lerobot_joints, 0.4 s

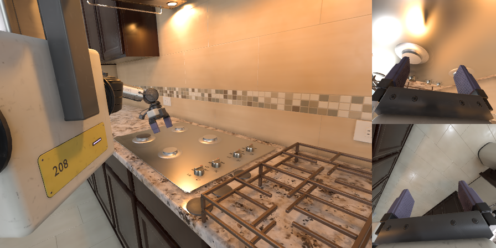R joints 52 99 -36 120 -77 101 -155, 323 -501 1180, 0 0 -100, 0 -100 0, 94. L joints 79 136 -99 118 -73 58 -55, 135 617 1015, 31 -17 -93, 48 88 0, 94. Torso joints 379. Base. Camera 324 -352 1289, -7 96 -26, 100 6 -6
{"right_j1.pos": 52.0, "right_j2.pos": 99.5, "right_j3.pos": -36.1, "right_j4.pos": 120.2, "right_j5.pos": -76.6, "right_j6.pos": 100.9, "right_j7.pos": -155.1, "right_grip.pos": 100, "left_j1.pos": 78.6, "left_j2.pos": 135.6, "left_j3.pos": -98.8, "left_j4.pos": 117.7, "left_j5.pos": -72.8, "left_j6.pos": 58.1, "left_j7.pos": -54.9, "left_grip.pos": 100, "t1.pos": 379.1, "forward.pos": 0.0, "left.pos": 0.0, "turn_left.pos": 0.0}

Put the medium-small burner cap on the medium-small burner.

{"right_j1.pos": 52.0, "right_j2.pos": 99.5, "right_j3.pos": -36.2, "right_j4.pos": 120.3, "right_j5.pos": -76.6, "right_j6.pos": 100.8, "right_j7.pos": -155.2, "right_grip.pos": 100, "left_j1.pos": 75.8, "left_j2.pos": 124.7, "left_j3.pos": -95.4, "left_j4.pos": 126.1, "left_j5.pos": -81.6, "left_j6.pos": 56.1, "left_j7.pos": -37.5, "left_grip.pos": 100, "t1.pos": 379.6, "forward.pos": -0.1, "left.pos": -0.1, "turn_left.pos": 0.0}
